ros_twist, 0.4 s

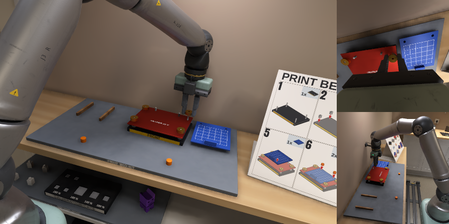R 511 -286 930, 0 0 -100, -14 -99 0, 24. Camera -142 -354 1261, 87 18 -46, 25 -96 9

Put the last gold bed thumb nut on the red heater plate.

twist: {linear: {x: 0.000, y: 0.000, z: -0.025}, angular: {x: 0.00, y: 0.00, z: 0.00}}
gripper: {position: 0.001}
